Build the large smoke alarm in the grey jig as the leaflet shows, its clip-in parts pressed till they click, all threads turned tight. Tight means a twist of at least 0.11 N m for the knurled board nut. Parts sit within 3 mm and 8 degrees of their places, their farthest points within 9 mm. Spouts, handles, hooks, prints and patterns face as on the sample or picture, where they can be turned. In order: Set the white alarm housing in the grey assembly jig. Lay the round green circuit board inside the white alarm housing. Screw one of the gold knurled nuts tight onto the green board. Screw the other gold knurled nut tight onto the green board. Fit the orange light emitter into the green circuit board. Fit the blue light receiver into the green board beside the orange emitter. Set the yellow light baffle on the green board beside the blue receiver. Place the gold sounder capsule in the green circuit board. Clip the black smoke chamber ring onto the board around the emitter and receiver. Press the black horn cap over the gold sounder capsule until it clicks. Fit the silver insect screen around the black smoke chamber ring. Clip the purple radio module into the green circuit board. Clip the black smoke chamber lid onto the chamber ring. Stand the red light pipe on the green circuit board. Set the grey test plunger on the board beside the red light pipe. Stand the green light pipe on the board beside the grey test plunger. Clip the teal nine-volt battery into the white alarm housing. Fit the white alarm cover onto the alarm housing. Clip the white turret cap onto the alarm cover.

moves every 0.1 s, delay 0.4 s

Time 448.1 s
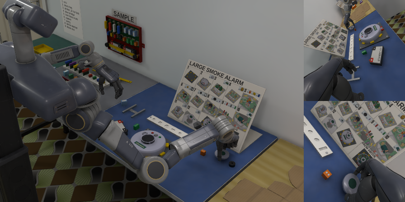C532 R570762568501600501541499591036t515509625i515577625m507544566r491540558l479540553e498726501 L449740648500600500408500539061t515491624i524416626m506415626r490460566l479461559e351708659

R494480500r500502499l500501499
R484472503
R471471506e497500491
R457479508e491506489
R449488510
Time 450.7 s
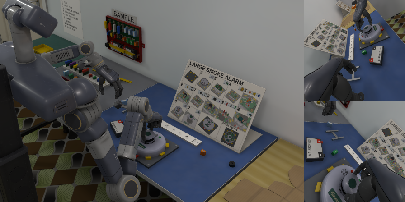C532 R494749584500600501541499591037t515509625i515577625m507545563r490543556l478542551e474745499 L449740648500600500408500539061t515491624i524416626m506415626r490460566l479461559e351708659

hold
hold
Rt501514499i501487498
R500500499t500505500i500496500
R499497498t500499500i500501500
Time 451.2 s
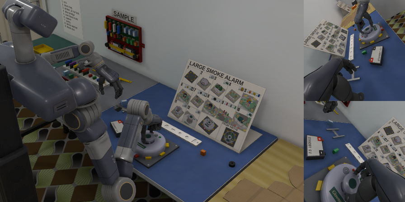C532 R494752584500600501541499591036t515510625i515577625m507545563r490543556l478542551e469747499 L449740648500600500408500539061t515491624i524416626m506415626r490460566l479461559e351708659

R499493497501500500500t500498500i500502500
R499491497t500497500i500503500
R499491497501500499500t500496500i500503500
R499494498
Rt500501500i500505500m500499505r500498504l501498503
Rt500503500m500498507l500499503
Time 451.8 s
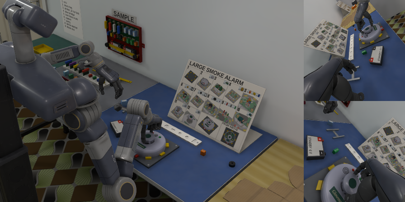C532 R494751583500600501541499591039t515508625i515579625m507545563r490543556l478542551e470747498 L449740648500600500408500539061t515491624i524416626m506415626r490460566l479461559e351708659

Ri500495500m500499510r500498510l501497508
Rt500510500i500488500
Rt500511500
Rt500510500i500487500l500500502
Rt500509500i500494500
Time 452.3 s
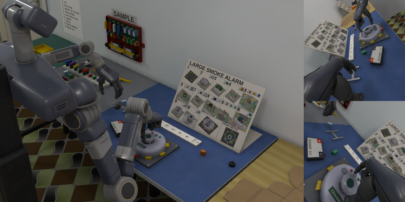C532 R494748583501600502541498591043t515506625i515584625m507544567r490541558l478541553e471746498 L449740648500600500408500539061t515491624i524416626m506415626r490460566l479461559e351708659

Rt500509500i500494500
Rt500510500i500496500
R499499499t501502499i501493499
Rt500503500i500498500
Rt501504499i501496499
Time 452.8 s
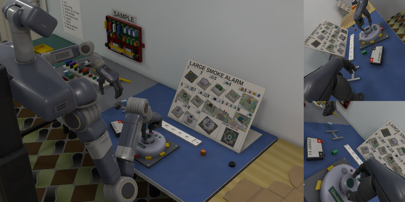C532 R494748583501600502541498591023t514519625i515569626m507544574r490540566l479539560e471746498 L449740648500600500408500539061t515491624i524416626m506415626r490460566l479461559e351708659

R500500499t501511498i501492498m500500498r500500498l500500498
R500503499t500501500i500499500m499500500r500499500l501500500
R499505499t499499501i499504501
R499506499r500500501l500500501
R499508500t499496501i499506501m500500501
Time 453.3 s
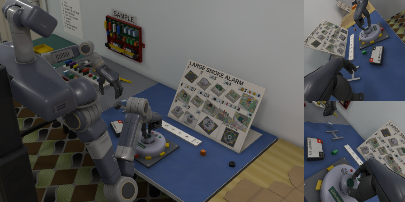C532 R494748583501600502541498591012t515527624i515564625m507544574r490541566l479539560e471746498 L449740648500600500408500539061t515491624i524416626m506415626r490460566l479461559e351708659

R500511500t499494501i499505500
R500514500i499505501
R500517500t500492502i499505501
R501519500t500493502
Rt501499501i501498500m500500499r500500499l500500499
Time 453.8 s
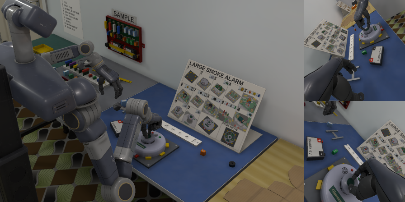C532 R494749583501600503541497591005t515533623i515562625m506544574r490540566l479539560e469747498 L448740648500600500408500539061t515491624i524416626m506415626r490460566l479461559e351708659

R501519501t501504500i501493498m500500497r500500497l501500497
Rt501509499i502489497
Rt501509498i502488496m500500497r500500497
Rt502509498i502489497m500500498r500500498l501500498
R503514503t502502500i500501500m500500499r500500499l500500499
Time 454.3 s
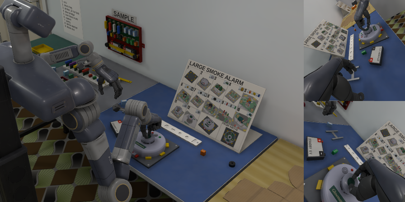C532 R493749582502600504541495591005t515534622i515563625m506544574r490540566l478539560e467748498 L448740648500600500408500539061t515491624i524416626m506415626r490460566l479461559e352708659

R503508504t501492503i498510503m500500502r500500502l500500501
R503503504t501487504i498515504r500501503l500500503
R502498503t501485504i498516504l500500503
R501492501t500476503i498525502m500500502r500500502
R499484499t500467501i499533500l500500501
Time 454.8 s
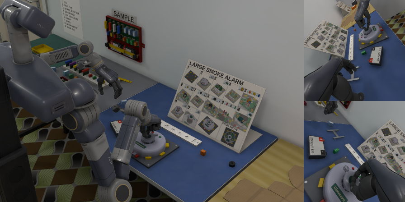C532 R493750581501600502541497591000t514539620i517552621m506544570r490540562l479539556e468748498 L448740648500600500408500539061t515491624i524416626m506415626r490460566l479461559e352708659

R497472496t500477500i500523499
R494465494t500489500i500509500e534480505
R488465488t500499500e530481503
R483470482t500502500e521485501
R484479482e516486495
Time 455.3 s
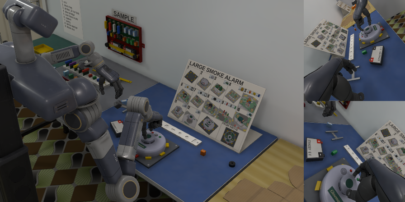C532 R494746583501600502541498591034t515514625i515581626m506544574r490540566l479539559e474745499 L449740649500600500408500539061t515491624i524416626m506415626r490460566l479461559e351708660

R487487486i500499500e514485491
R493494492e508490493
hold
R500500500
hold
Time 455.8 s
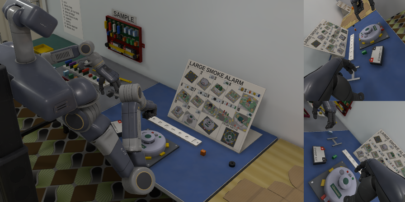C532 R488730576501600502541497591048t515504624i515590625m506544574r490540566l479539559e487737500 L449740648500600500408500539061t515491624i524416626m506415626r490460566l479461559e351708659

hold
hold
hold
hold
hold
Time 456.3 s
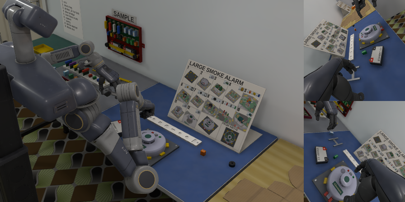C532 R486728575501600502541498591048t515504624i515589625m506544574r490540566l479539559e490734498 L449740648500600500408500539061t515491624i524416626m506415626r490460566l479461559e351708659

hold
hold
hold
hold
hold
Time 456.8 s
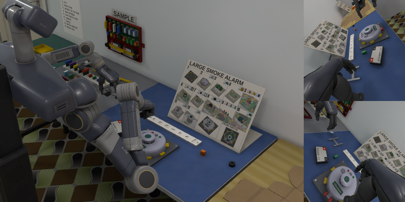C532 R486728575501600502541498591048t515504624i515589625m506544574r490540566l479539559e489734498 L449740648500600500408500539061t515491624i524416626m506415626r490460566l479461559e351708659

hold
hold
hold
hold
hold
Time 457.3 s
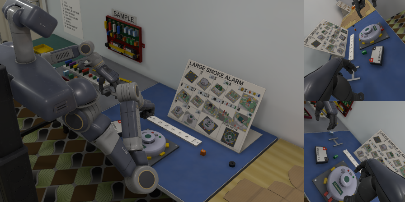C532 R486728575501600502541498591048t515504624i515589625m506544574r490540566l479539559e489734498 L449740648500600500408500539061t515491624i524416626m506415626r490460566l479461559e351708659

done
